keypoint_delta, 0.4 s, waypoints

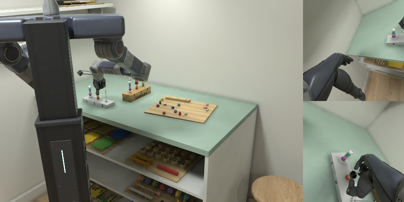R -352 614 1746, -1 100 3, -16 -4 99, 19, tips 16 23 107, 17 71 108, 7 44 72, -10 42 62, -21 39 56. L -642 465 1595, 0 100 0, 17 0 -99, 96, tips 15 12 123, 21 -106 124, 4 -106 125, -13 -107 122, -28 -104 102. Base. Camera 683, -1 36 93, 100 2 0

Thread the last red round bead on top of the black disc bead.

R500499500500499505501500496t500500500i500500500m500499503r500499504l500500503 L500500500500500500500500500 B500500500
